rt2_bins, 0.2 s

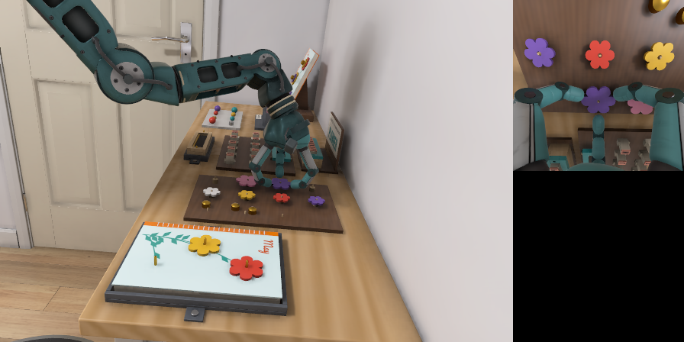R 577 114 18, 0 0 -100, -81 59 0, 48, tips 0 -32 136, 28 16 137, -28 16 136. Camera 407 -625 371, 14 91 -40, 99 -12 9

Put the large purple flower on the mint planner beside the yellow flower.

0 129 128 126 128 128 128 171 128 128 128 128 128 128 128 128 128
